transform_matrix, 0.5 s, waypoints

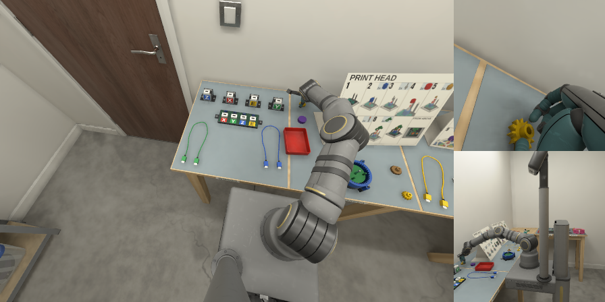R 700 -97 8, 5 -3 -100, 87 -48 5, 14, tips 14 20 90, 14 58 91, 5 36 63. Base. Camera 3 171 687, 46 9 -89, 19 -98 0
matrix: 0.485 0.873 0.047 0.700 0.874 -0.485 -0.028 -0.097 -0.002 0.054 -0.999 0.008; gripper: 0.014; thumb: 0.014 0.020 0.090; index: 0.014 0.058 0.091; middle: 0.005 0.036 0.063
base: 0.000 0.000 0.000

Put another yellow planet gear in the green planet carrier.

matrix: 0.486 0.873 0.047 0.700 0.874 -0.485 -0.028 -0.097 -0.002 0.055 -0.998 0.008; gripper: 0.007; thumb: 0.015 0.024 0.090; index: 0.015 0.052 0.091
